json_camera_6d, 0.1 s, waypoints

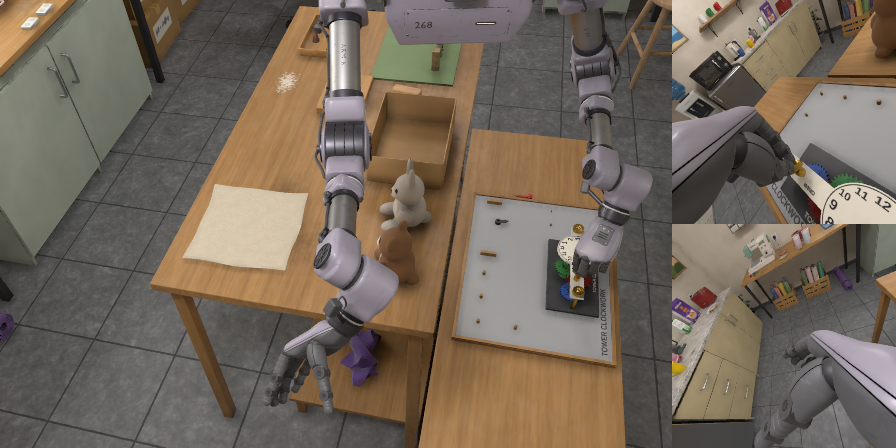R -59 286 1031, -10 97 -21, -81 4 58, 96, tips 15 -12 123, 26 105 124, 5 106 125, -16 106 122, -40 102 103. L 555 102 1459, 6 67 74, 62 -60 50, 0, tips 15 -41 124, 21 -51 125, 5 -47 123, -12 -42 59, -28 -39 54. Base. Camera 1305, -6 -67 -74
{"right": {"position": [-0.059, 0.286, 1.031], "rotation": [-0.573, -0.228, -0.787, -0.813, 0.039, 0.581], "gripper": 0.096, "thumb": [0.015, -0.012, 0.123], "index": [0.026, 0.105, 0.124], "middle": [0.005, 0.106, 0.125], "ring": [-0.016, 0.106, 0.122], "little": [-0.040, 0.102, 0.103]}, "left": {"position": [0.555, 0.102, 1.459], "rotation": [-0.783, -0.426, 0.453, 0.619, -0.605, 0.501], "gripper": 0.000, "thumb": [0.015, -0.041, 0.124], "index": [0.021, -0.051, 0.125], "middle": [0.005, -0.047, 0.123], "ring": [-0.012, -0.042, 0.059], "little": [-0.028, -0.039, 0.054]}, "base": [0.000, 0.000, 0.000]}

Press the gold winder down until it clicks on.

{"right": {"position": [-0.059, 0.285, 1.031], "rotation": [-0.573, -0.227, -0.788, -0.813, 0.038, 0.580], "gripper": 0.096, "thumb": [0.015, -0.012, 0.123], "index": [0.026, 0.105, 0.124], "middle": [0.005, 0.106, 0.125], "ring": [-0.016, 0.106, 0.122], "little": [-0.040, 0.102, 0.103]}, "left": {"position": [0.556, 0.109, 1.474], "rotation": [-0.785, -0.430, 0.445, 0.616, -0.612, 0.496], "gripper": 0.000, "thumb": [0.016, -0.048, 0.122], "index": [0.020, -0.045, 0.123], "middle": [0.005, -0.045, 0.123], "ring": [-0.012, -0.042, 0.058], "little": [-0.027, -0.039, 0.053]}, "base": [0.000, 0.000, 0.000]}
